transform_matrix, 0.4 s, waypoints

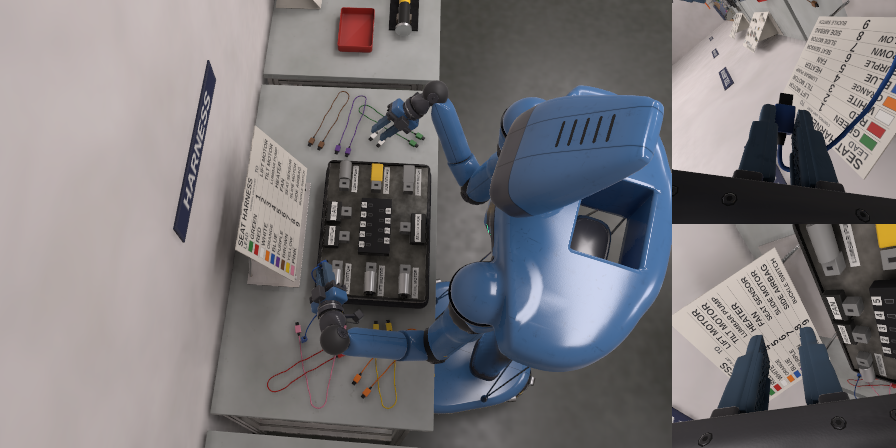R 481 -332 351, 63 38 -68, -76 8 -65, 28. L 473 166 401, 47 -83 -31, 54 54 -64, 17. Base. Camera 181 655 1986, 18 -36 -91, -94 -35 -4
right matrix: 0.190 -0.757 0.626 0.481 -0.924 0.079 0.375 -0.332 -0.333 -0.649 -0.684 0.351; gripper: 0.028
left matrix: -0.700 0.542 0.465 0.473 -0.133 0.542 -0.830 0.166 -0.702 -0.643 -0.307 0.401; gripper: 0.017
base: 0.000 0.000 0.000

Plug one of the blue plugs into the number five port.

right matrix: 0.190 -0.757 0.626 0.481 -0.923 0.079 0.376 -0.331 -0.333 -0.649 -0.684 0.351
left matrix: -0.530 0.757 0.383 0.465 0.222 0.559 -0.799 0.015 -0.819 -0.338 -0.464 0.332; gripper: 0.000
